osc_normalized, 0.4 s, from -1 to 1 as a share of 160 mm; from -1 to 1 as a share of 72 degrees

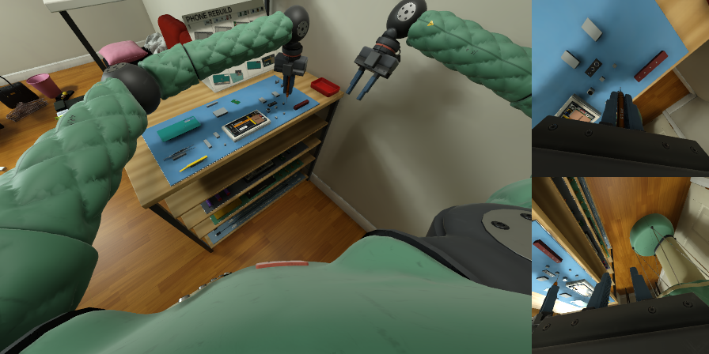R 614 -456 157, -20 46 -86, -91 -41 0, 34. L 780 -274 100, -1 0 -100, -56 -83 0, 12. Base. Camera 131 -24 506, 54 -13 -83, -24 -97 0

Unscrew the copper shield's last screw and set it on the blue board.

[0.000, 0.000, 0.000, 0.000, 0.000, 0.000, 0.37, 0.058, -0.247, 0.000, -0.004, 0.003, -0.472, 1.00, 0.000, 0.000, 0.000]
